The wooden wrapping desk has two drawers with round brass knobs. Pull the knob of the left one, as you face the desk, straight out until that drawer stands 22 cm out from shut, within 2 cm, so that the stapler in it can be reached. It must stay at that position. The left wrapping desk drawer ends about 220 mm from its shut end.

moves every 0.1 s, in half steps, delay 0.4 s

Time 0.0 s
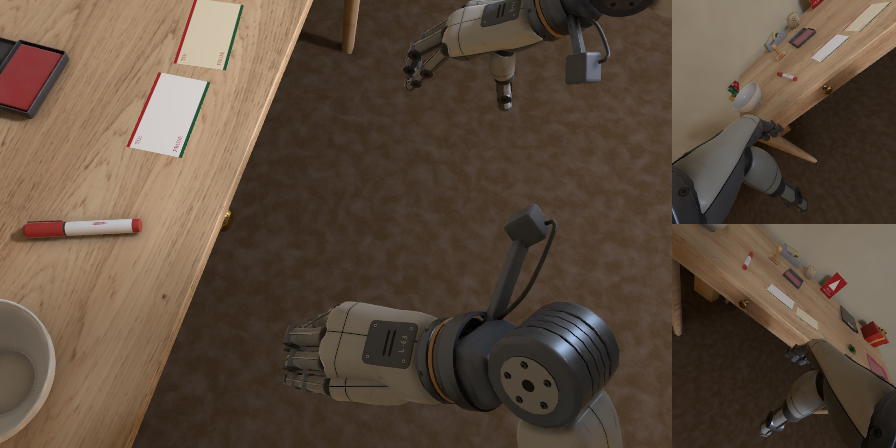C566 R544636356499600500404499528096t515488623i521606624m504606625r487607622l472604602e631582330 L511631274499600500596501472096t515512623i521394624m504394625r487393622l472396602e554613209

hold
R500506500 L500506500
R500518500e500518500 L500518500e500518500
R500536500e500536500 L500536500e500536500
R500548500e500546500 L500548500e502544499
R500550500e499544498 L500550500e502542496
R500546500e499542498 L500546500e500540497
R500540500e500540500 L500540500e500540500
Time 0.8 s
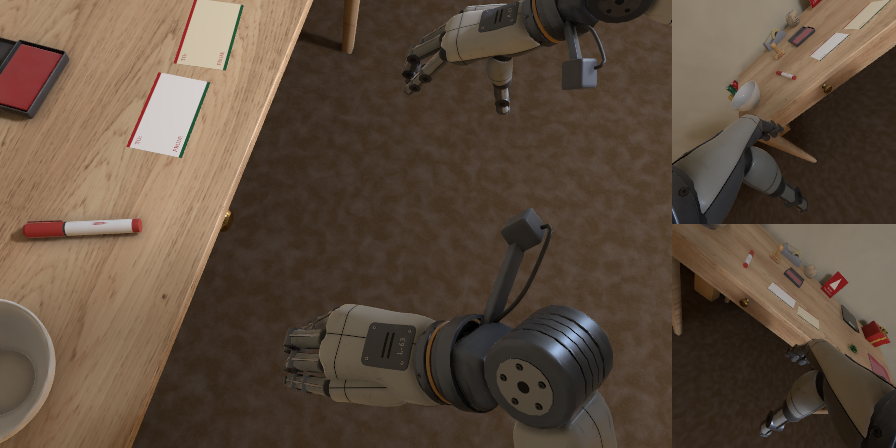C566 R544640356499600500404499528096t515488623i521606624m504606625r487607622l472604602e631583330 L511634274499600500596501473096t515512623i521394624m504394625r487393622l472396602e555615208

R500534500e501540502 L500534500e500542503
R500522500e502534503 L500522500e496538505
hold
hold
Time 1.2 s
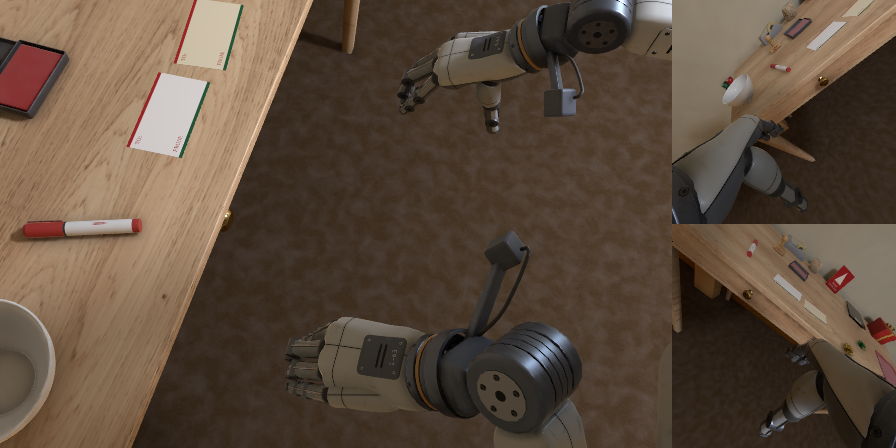C566 R544650356499600500404499528096t515488623i521606624m504606625r487607622l472604602e631593330 L511645274499600500596501472096t515512623i521394624m504394625r487393622l472396602e555624208

hold
hold
R500502500
R496504498497504500500t500509501i500491501m500491500r500491500l500493504 L498502497
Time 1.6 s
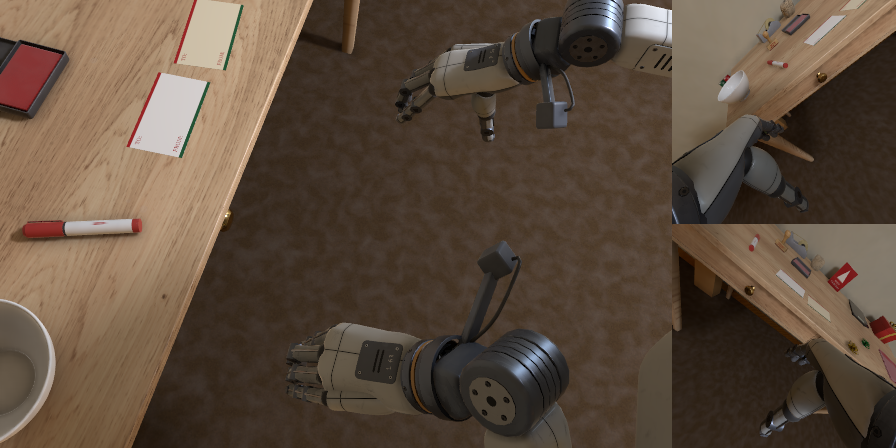C566 R544654356499600500404499528096t515488623i521606624m504606625r487607622l472604602e631600330 L511648274499600500596501472096t515512623i521394624m504394625r487393622l472396602e554631209

R488506491493514498500t500512501i500488501m500488500r500488500l500491505 L491502494
R480510483490522497500t500512501i500487501m500488500r500488500l501491504 L480500490
R471516474487528500500t500505500i500496500m500495500r500495500l501496502 L472500486
R465520469487534500500m500499500r500496500l500497501 L470500483
R463520467488536501500t500507501i500497500m500499500l500498501 L469500481
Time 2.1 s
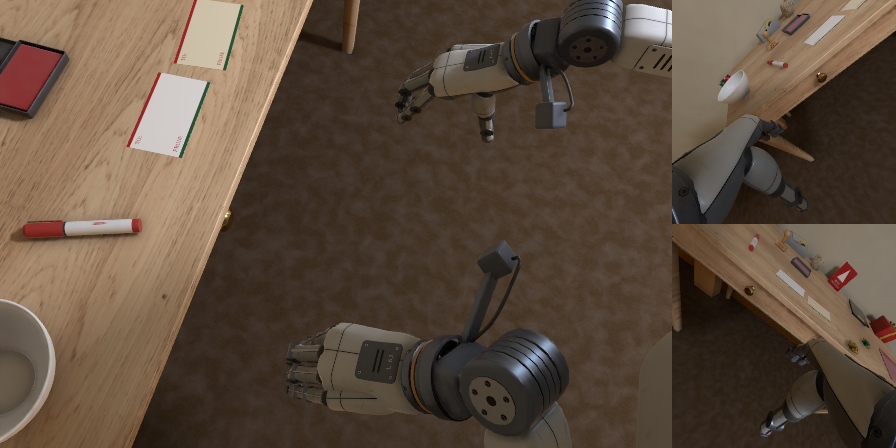C566 R544654356500600499404500529096t515490624i521604625m504605625r487605622l472603603e631600330 L511649274499600500596501472096t515512623i521394624m504394625r487393622l472396602e554631209

R463518467491536504500t500502500i500499500m500498500l500501500 L470500483
R463520467492536506500t500507500i500498500l500499500 L474500485
R463520470493534508500t500499500m500498500 L479500488
R463520470494534509500t500498500 L487500492e484496489
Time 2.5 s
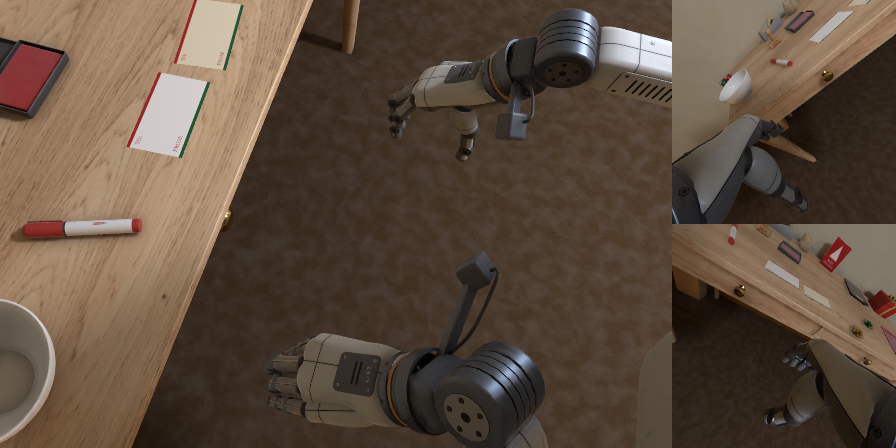C566 R538658351500600490412504548078t515500624i521593626m504594625r488594622l472595607e625608327 L506649271499600500596501472096t515512623i521394624m504394625r487393622l472396602e552631207

R462518469496536511500m500499500 L492500496e482496489
R462518469497534512500
R462518469498534514500e472522446 L499502498
R463520470499534516500e478514464
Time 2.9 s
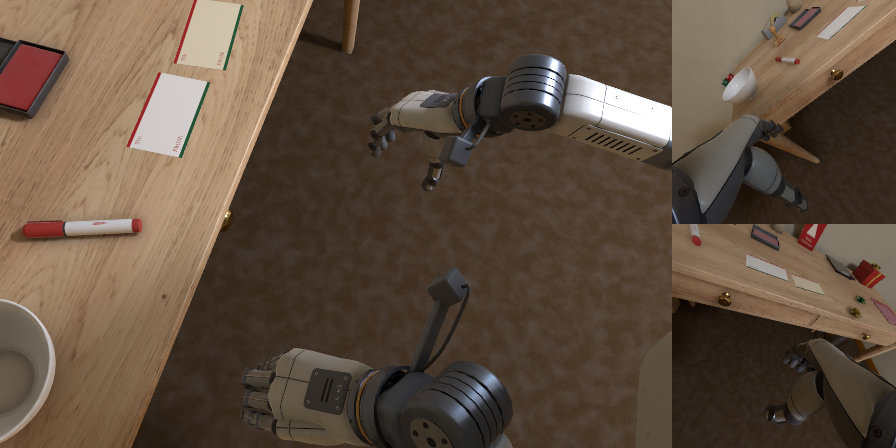C566 R529662344492598485428505570070t515506625i521591626m504592625r488592622l473591609e617620317 L500649268499600500596501472096t515512623i521394624m504394625r487393622l472396602e549630205

R461520471499532518500e481510471
R460518473500532520500e478508474
R460518473501532522500e475508476
R458518474499530523500e475508479
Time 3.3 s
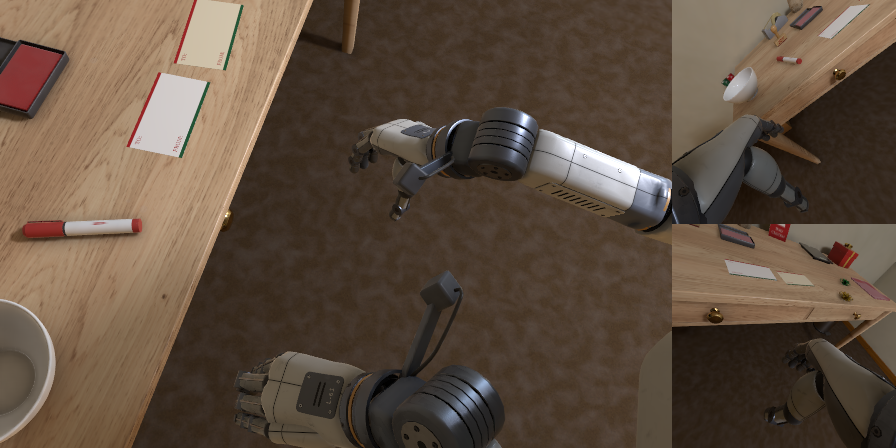C566 R520666337479597486449502586073t515503625i521590626m504591625r488592622l473589609e609627304 L499649267499600500596501472096t515512623i521394624m504394625r487393622l472396602e547630203

R457518475498530524500e470508483
R456516478498530524500e466508488
R456516480499528526500e462508493
R454514484500526527500e459506498
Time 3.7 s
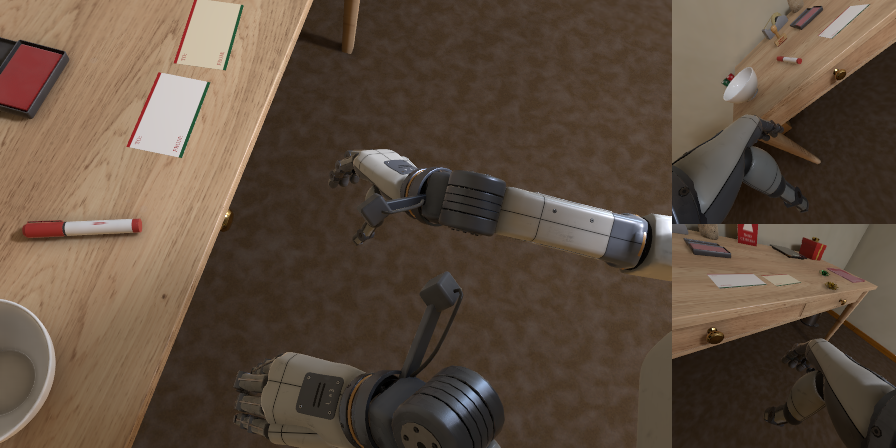C566 R511670331463592493472496596073t515503625i521590626m504591625r488592622l473589609e604629298 L499649267499600500596501472096t515512623i521394624m504394625r487393622l472396602e547630203

R452514486499526528500e452504503
R450512490497526527500e446504508
R454510494496526528500e447502512
R460508500497524530500e451498504
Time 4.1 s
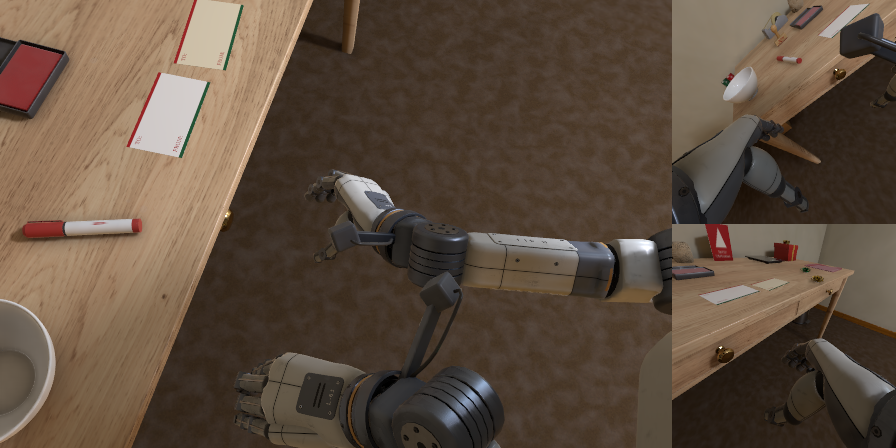C566 R500673327446584502494493600073t515503625i521590626m504591625r488592622l473589609e597630295 L499649267499600500596501472096t515512623i521394624m504394625r487393622l472396602e547630203

R470506503499522528500e461498494
R478504501498516521500e470498490
R487502500498510514500
R496500501
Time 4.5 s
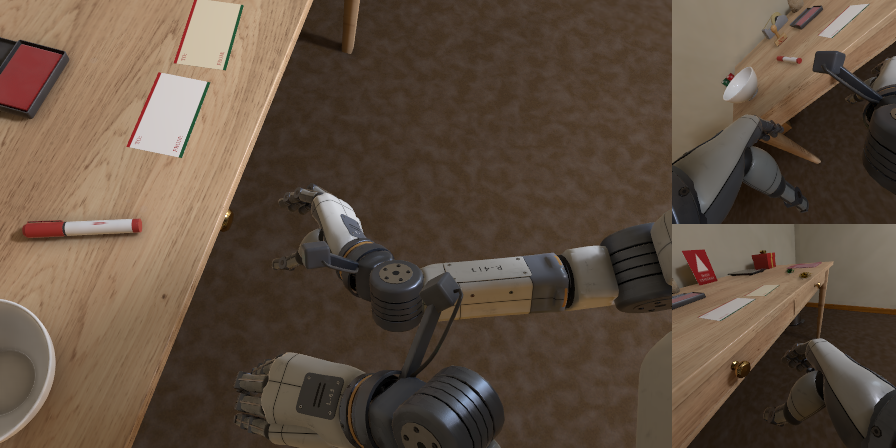C566 R489675325431571513515495599073t515503625i521590626m504591625r488592622l473589609e585631297 L499649267499600500596501472096t515512623i521394624m504394625r487393622l472396602e547630203

hold
hold
hold
hold
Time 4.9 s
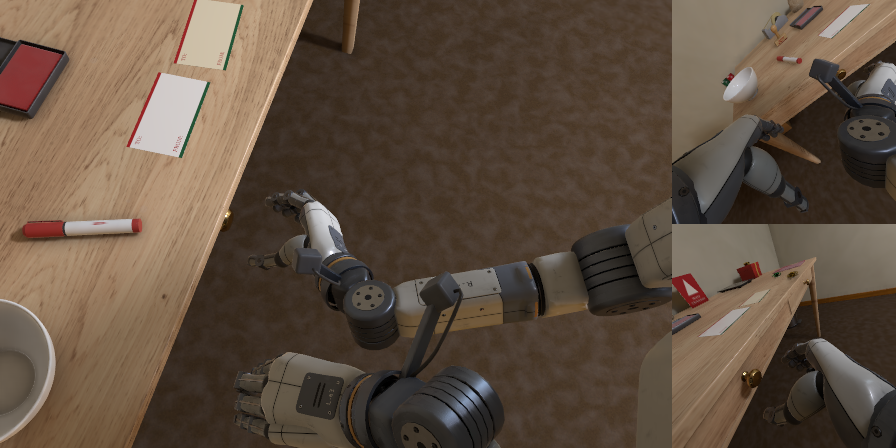C566 R484676325423559522527499596073t515503625i521590626m504591625r488592622l473589609e578631295 L499649267499600500596501472096t515512623i521394624m504394625r487393622l472396602e547630203

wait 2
R486504505t500503500i500496500m500495500r500495500l499497500
R471506511l499497500
R456506515t500503500i500496500m500495500r500495500l499498500
R449508515t500503500i500496500m500495500r500495500l499502499
R452506516t500503500i500496500m500495500r500495500l499503498
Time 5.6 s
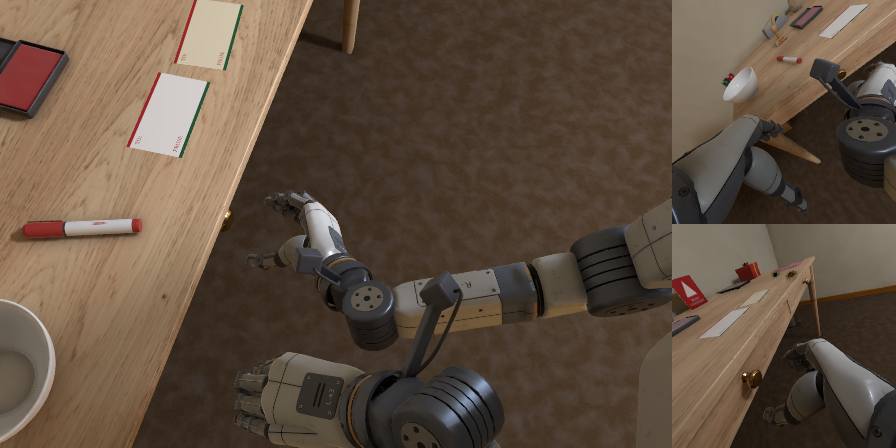C566 R484676325422559522527500596073t515503625i521590626m504591625r488592622l473589609e578631295 L499649267499600500596501472096t515512623i521394624m504394625r487393622l472396602e547630203

R460502513t500503500i500496500m500495500r500495500l499504498e452484513
R472500509t500504500i500496500m500495500r500495500l499508498e465486516
R482500506t500504500i500495500m500495500r500495500e477490512
R492500503t500504500i500495500m500495500r500495500
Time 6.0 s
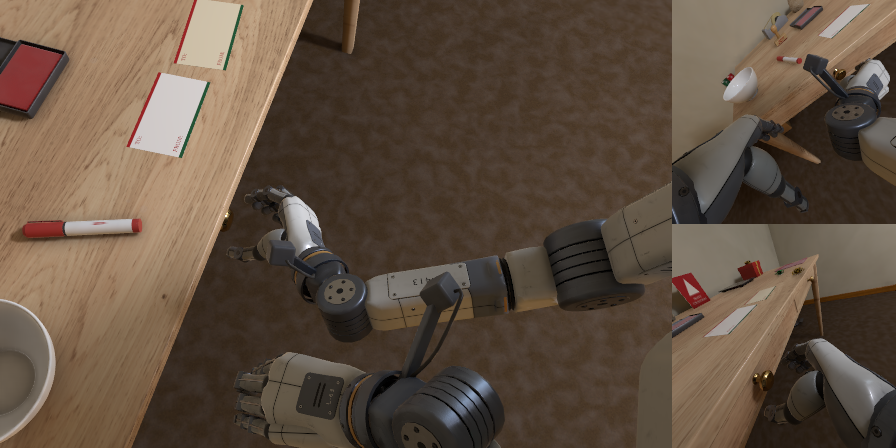C566 R475677328422559522527500596065t515506625i521586626m504585625r488586622l473582611e569629296 L499649267499600500596501472096t515512623i521394624m504394625r487393622l472396602e547630203

Rt500504500i500495500m500495500r500495500
Rt500504500i500494500m500495500r500495500
Rt500505500i500494500m500495500r500495500
Rt500504500i500494500m500495500r500495500
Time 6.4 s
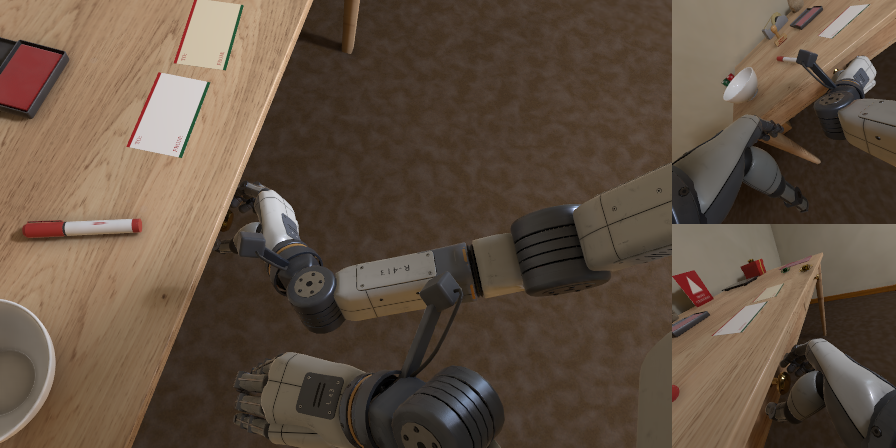C566 R468678330422559522527500596055t515510625i521580626m504579625r488579622l472588610e561626299 L499649267499600500596501472096t515512623i521394624m504394625r487393622l472396602e547630203

Rt500505500i500494500m500495500r500495500
Rt500505500i500494500m500495500r500495500
Rt500505500i500494500m500495500r500495500
Rt500505500i500494500m500495500r500495500
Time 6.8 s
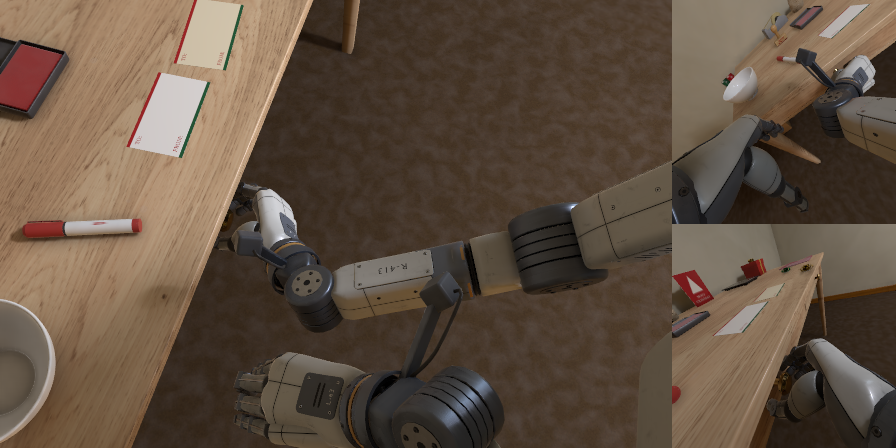C566 R468678331422559522527500596043t515515625i521573626m504573625r488573622l472590609e560626299 L499649267499600500596501472096t515512623i521394624m504394625r487393622l472396602e547630203

Rt500505500i500494500m500495500r500495500
Rt500505500i500494500m500500499r500495500
Rt500501499i500498499m500499499r500494500
Rt501513497i500493497m500495498r500494500
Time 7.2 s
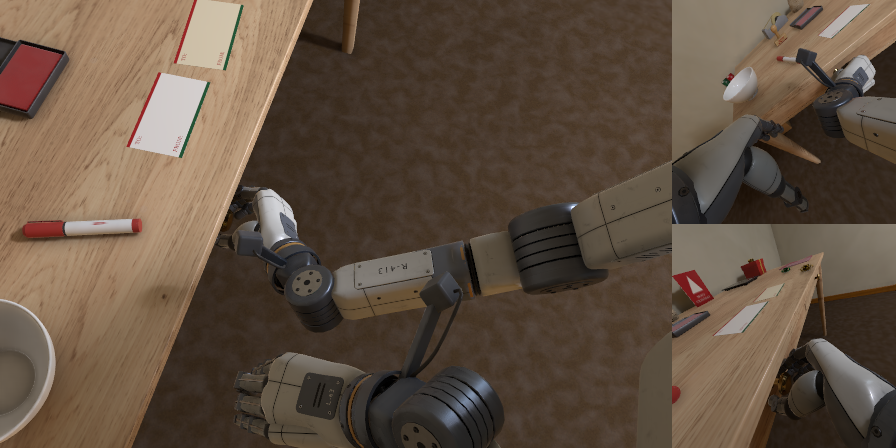C566 R468678331422559522527500596031t515520625i521566626m504567625r488567622l472590609e561626299 L499649267499600500596501472096t515512623i521394624m504394625r487393622l472396602e547630203

Rt502524492i499487495m500491497r500496500l501499500
Rt502524493
Rt502525492i499486496m500491497
Rt502527490i499485494m501490496l500498501
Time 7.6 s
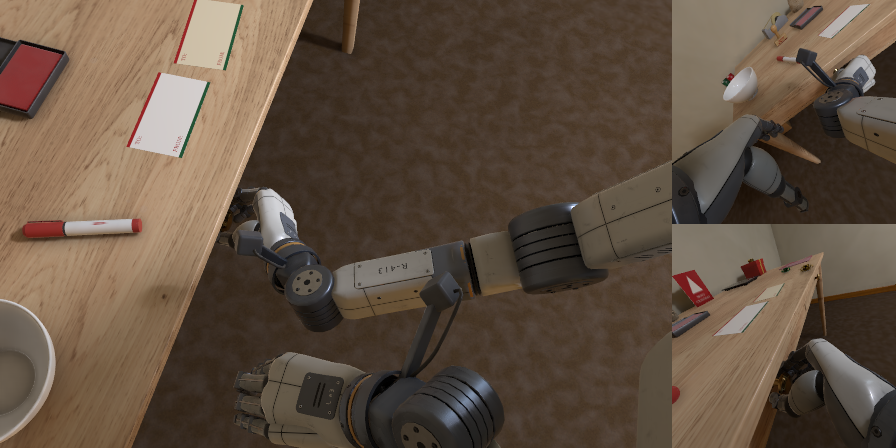C566 R468678331422559522527500596025t515524625i521562626m504565625r488561622l472590609e561626299 L499649267499600500596501472096t515512623i521394624m504394625r487393622l472396602e547630203

Rt503530489i499484494m501489496
hold
Rl500501500
hold
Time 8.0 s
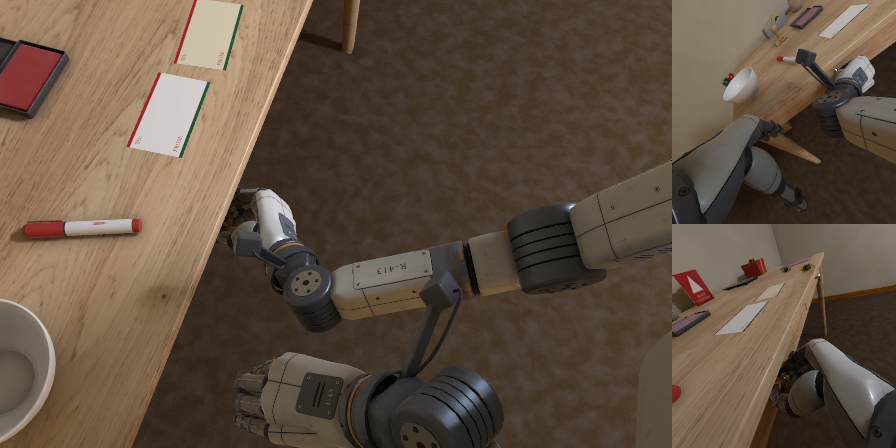C566 R468678331422559522527500596020t515527624i521560625m503564625r488557622l473589609e560626299 L499649267499600500596501472096t515512623i521394624m504394625r487393622l472396602e547630203

hold
R513500498
R525498494
R546500488
R564500485
R577500480t503530488i499483493m501490496
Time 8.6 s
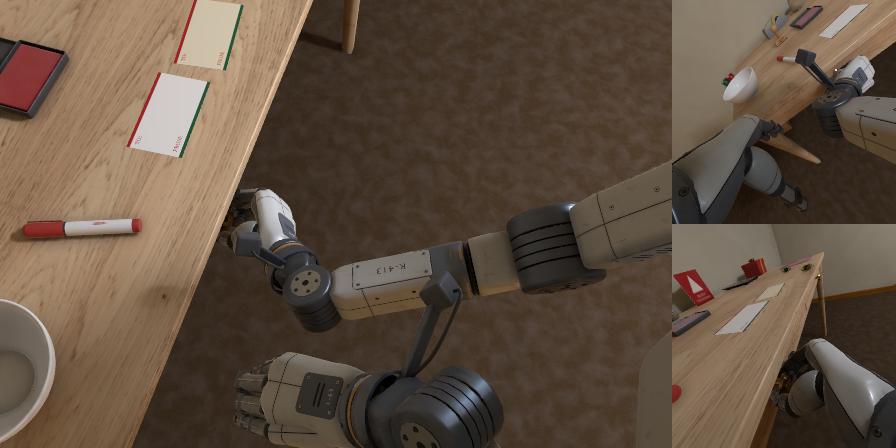C566 R468678331422559522527500596019t515527624i521560625m504564625r488557622l472588610e560626299 L499649267499600500596501472096t515512623i521394624m504394625r487393622l472396602e547630203

R583500478
R588500477
R588500477
R588498477
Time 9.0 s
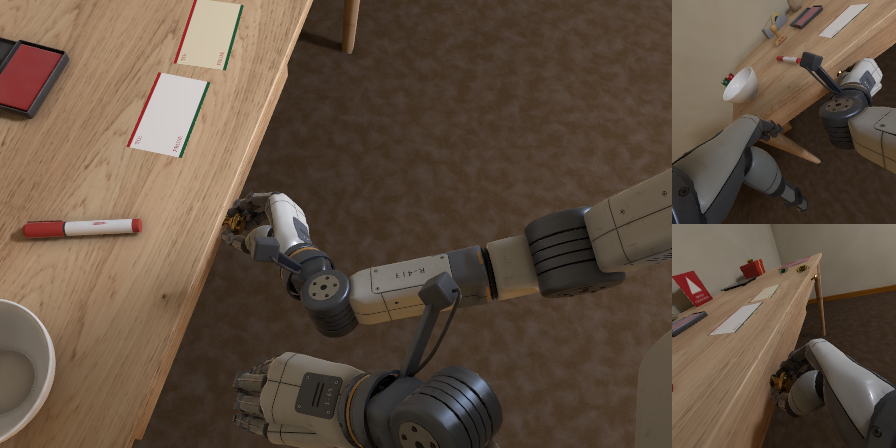C566 R474678329422559522527500596020t516528624i521561625m504564626r488557622l472588610e568628299 L499649267499600500596501472096t515512623i521394624m504394625r487393622l472396602e547630203

R586498479
R586498479e577494503
R586498479e574490505
R583498478
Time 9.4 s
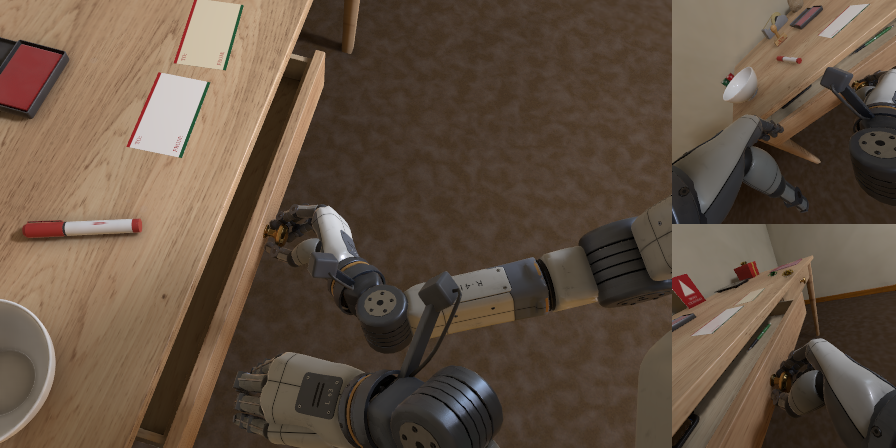C566 R490678324422559522527500596020t516528624i521560625m504564626r488557622l472588610e584631298 L499649267499600500596501472096t515512623i521394624m504394625r487393622l472396602e547630203

R577498480
R567498483
R556498486
R543498491
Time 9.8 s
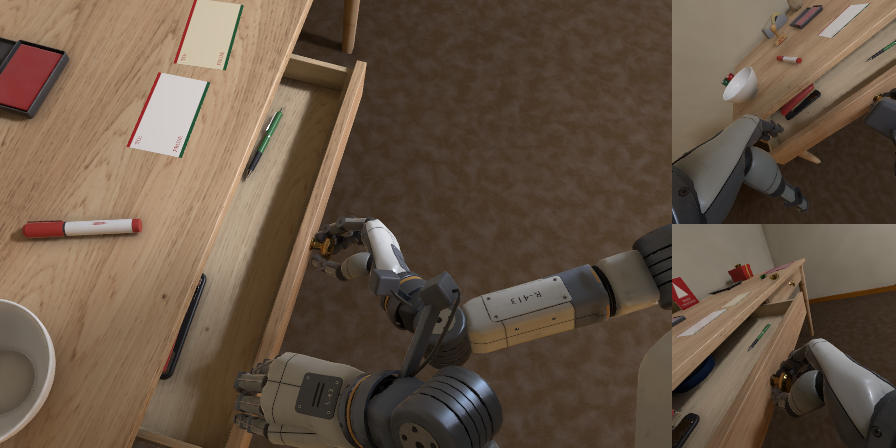C566 R505678320422559522527500596020t516528624i521560625m504564626r488557622l472588610e598630298 L499649267499600500596501472096t515512623i521394624m504394625r487393622l472396602e547630203

R532498493
R522498496
hold
hold
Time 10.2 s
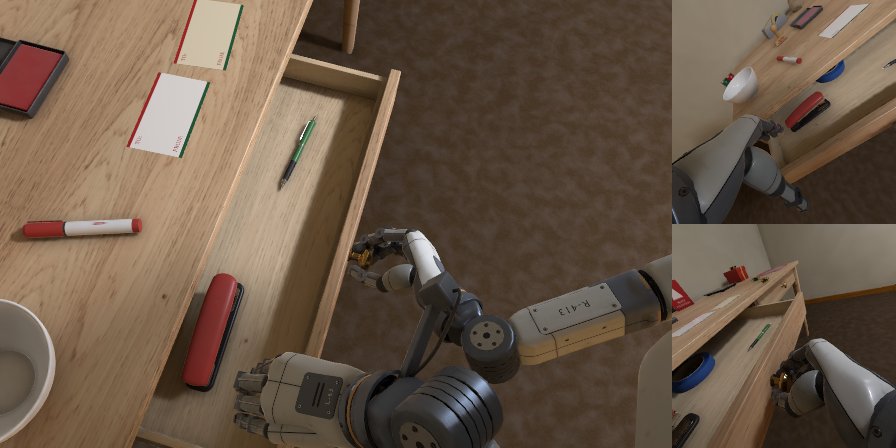C566 R518678316422559522527500596019t516528624i521560625m504565626r488557622l472588610e609627297 L499649267499600500596501472096t515512623i521394624m504394625r487393622l472396602e547630203

Rt502523492i499487496m500492497
Rt500508498i500496499m500497499l500501500
Rt500499500i500501500m500501500r500501500
Rt500497500i500503500m500503500r500504500l500503499
Rt500496500i500504500m500505500r500504500l500505498
Rt500485499i499516499m501512499r499520501l499513494
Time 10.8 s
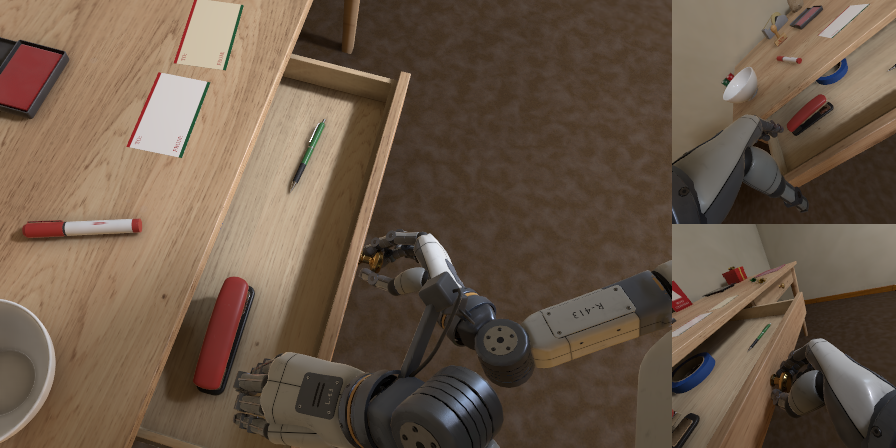C566 R520678316422559522527500596020t516528624i521561625m504565626r488557622l472588610e611627297 L499649267499600500596501472096t515512623i521394624m504394625r487393622l472396602e547630203

Rt499473499i499529498m501524499r500532500l500512494
R502500499t499478500i499529498l500510495
Rt499490500i500514500m500513500
Rt500501500i500501501
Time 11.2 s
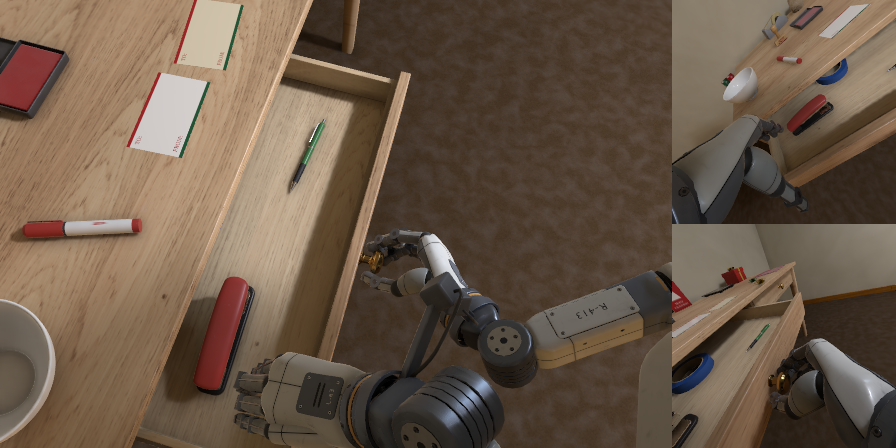C566 R521678315422559522527500596030t516523624i521567626m504569626r488561622l472592608e611626297 L499649267499600500596501472096t515512623i521394624m504394625r487393622l472396602e547630203

Ri500496501r500501500l501498501
Rl501496502
Rl501494503
Rl500493503
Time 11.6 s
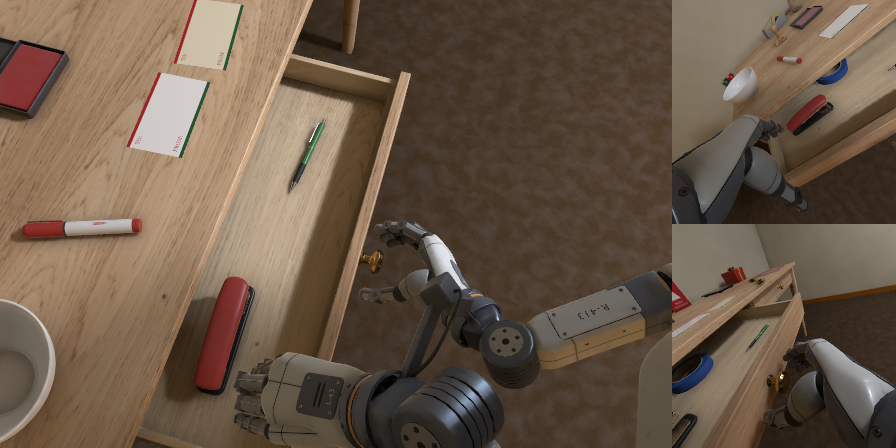C566 R522678315422559522527500596077t515501624i521595625m504591625r488591622l472604602e612626297 L499649267499600500596501472096t515512623i521394624m504394625r487393622l472396602e547630203

R502500499l499495503
R516496495l499498501
R536492491l500498501
R555486487498500501500l501496501
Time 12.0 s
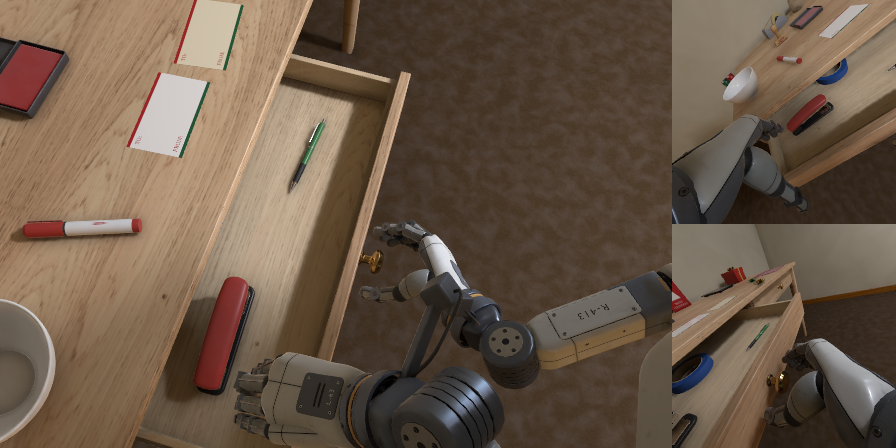C566 R522678315422559522528500596074t515503624i521591625m504591625r488592622l472599605e612626297 L499649267499600500596501472096t515512623i521394624m504394625r487393622l472396602e547630203

R564482482
R560480483e546472508
R548480487
R533486491
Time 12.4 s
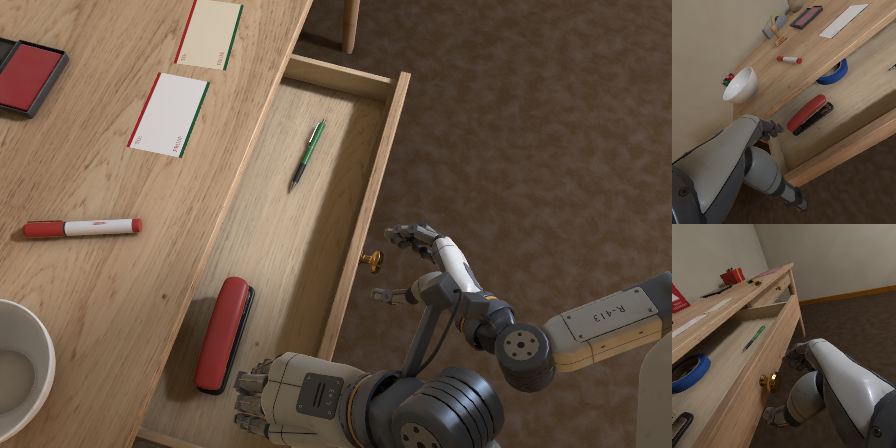C566 R527677314422559522528500596073t515503624i521591625m504591625r488592622l472592608e615625297 L499649267499600500596501472096t515512623i521394624m504394625r487393622l472396602e547630203

R521490495
R510496497
hold
hold
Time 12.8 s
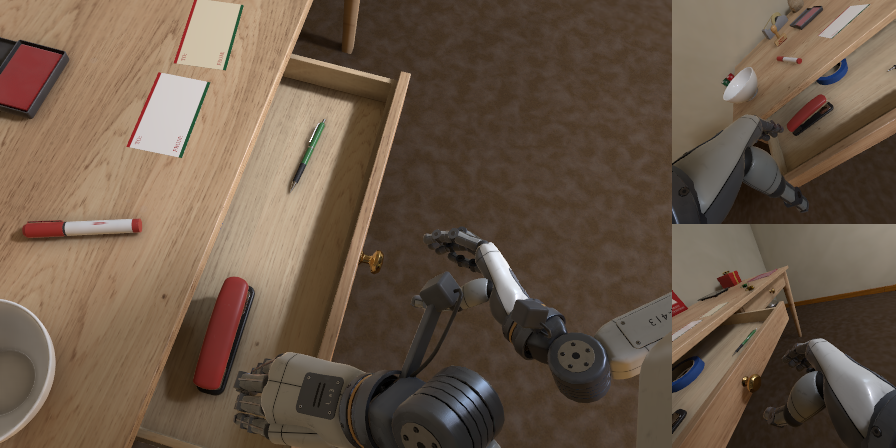C566 R539672310422559522527501596073t515503624i521591625m504591625r488592622l473589609e625619298 L499649267499600500596501472096t515512623i521394624m504394625r487393622l472396602e547630203

hold
hold
hold
hold
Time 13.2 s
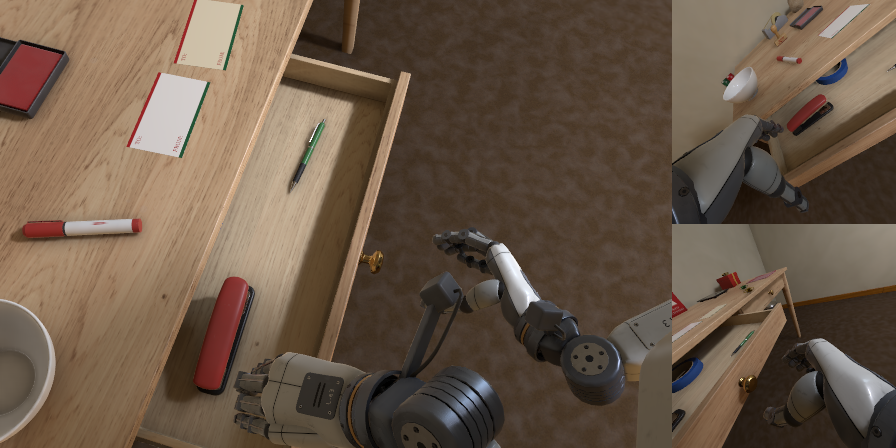C566 R541672310422559522528500596073t515503624i521591625m504591625r488592622l473589609e627617298 L499649267499600500596501472096t515512623i521394624m504394625r487393622l472396602e547630203

hold
hold
hold
hold
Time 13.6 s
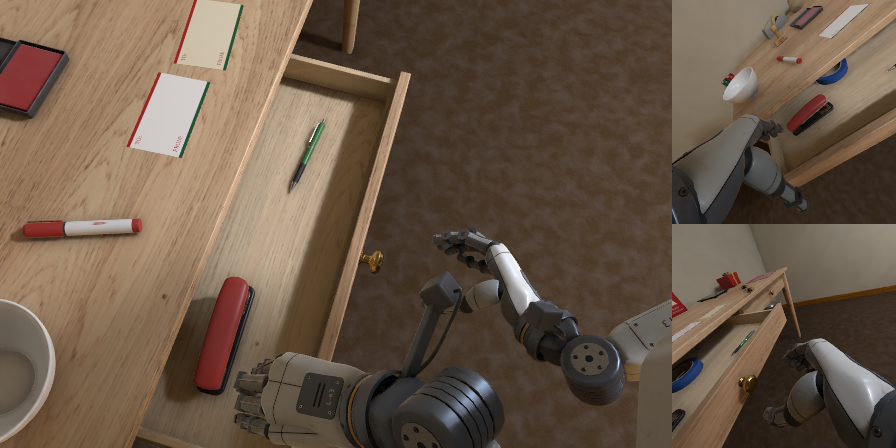C566 R541672310422559522527500596073t515503624i521591625m504591625r488592622l473589609e627617298 L499649267499600500596501472096t515512623i521394624m504394625r487393622l472396602e547630203

hold
hold
hold
hold
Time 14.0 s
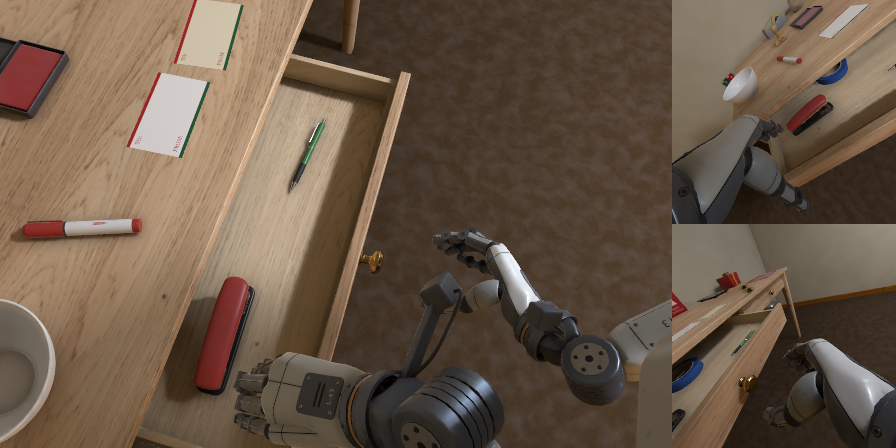C566 R541672310422559522527500596073t515503624i521591625m504591625r488592622l473589609e627617298 L499649267499600500596501472096t515512623i521394624m504394625r487393622l472396602e547630203

done
